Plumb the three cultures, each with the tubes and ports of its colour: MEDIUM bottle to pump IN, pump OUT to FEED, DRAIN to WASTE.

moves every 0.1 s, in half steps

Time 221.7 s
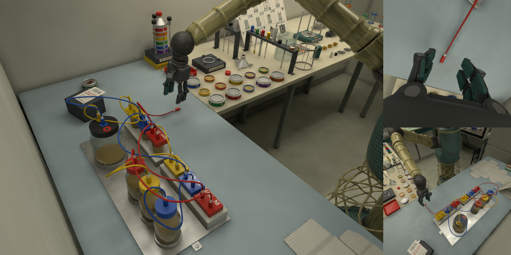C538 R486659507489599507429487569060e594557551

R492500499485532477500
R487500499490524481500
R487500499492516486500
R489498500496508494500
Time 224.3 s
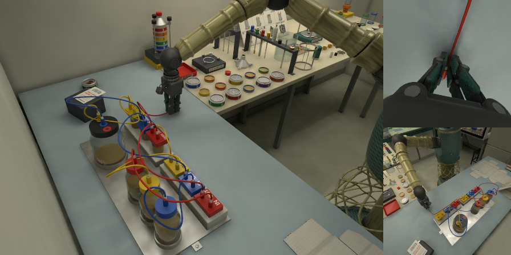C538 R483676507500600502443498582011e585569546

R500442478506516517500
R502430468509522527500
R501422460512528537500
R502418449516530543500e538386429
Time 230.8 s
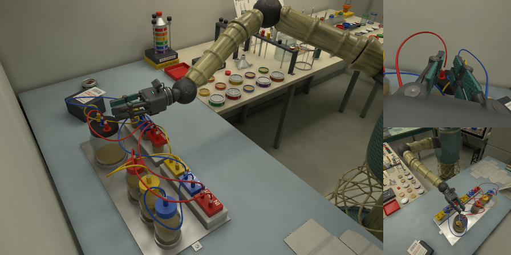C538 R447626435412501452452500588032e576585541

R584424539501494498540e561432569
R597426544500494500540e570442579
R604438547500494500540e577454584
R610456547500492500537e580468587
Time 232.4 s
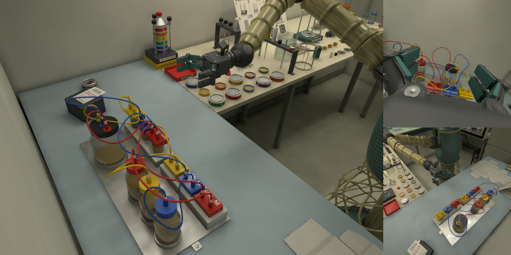C538 R499608458418501443443501582112e615572583

hold
hold
hold
hold
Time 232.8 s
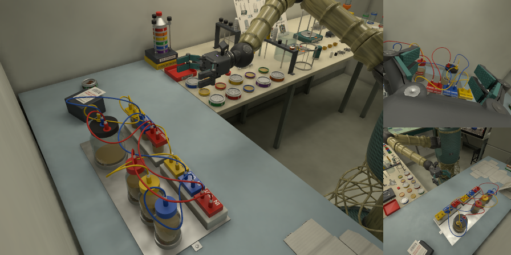C538 R499608458418501443443501582112e615572583

done
